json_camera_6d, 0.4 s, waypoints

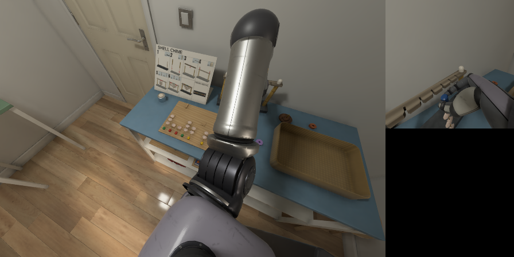R 332 -240 692, -14 -33 93, 98 -17 9, 5, tips 13 25 104, 13 50 106, 6 37 58, -8 35 51. Base. Head -55 58. Camera 1491, 0 -53 -85
{"arm": {"position": [0.332, -0.240, 0.692], "rotation": [-0.126, -0.931, -0.344, 0.982, -0.165, 0.088], "gripper": 0.005, "thumb": [0.013, 0.025, 0.104], "index": [0.013, 0.050, 0.106], "middle": [0.006, 0.037, 0.058], "ring": [-0.008, 0.035, 0.051]}, "base": [0.000, 0.000, 0.000], "head": [-0.961, 1.011]}

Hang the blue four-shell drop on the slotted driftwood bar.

{"arm": {"position": [0.336, -0.256, 0.703], "rotation": [-0.113, -0.906, -0.409, 0.990, -0.140, 0.035], "gripper": 0.000, "thumb": [0.013, 0.029, 0.104], "index": [0.014, 0.045, 0.105], "middle": [0.006, 0.037, 0.058], "ring": [-0.008, 0.035, 0.051]}, "base": [0.000, 0.000, 0.000], "head": [-0.960, 1.011]}
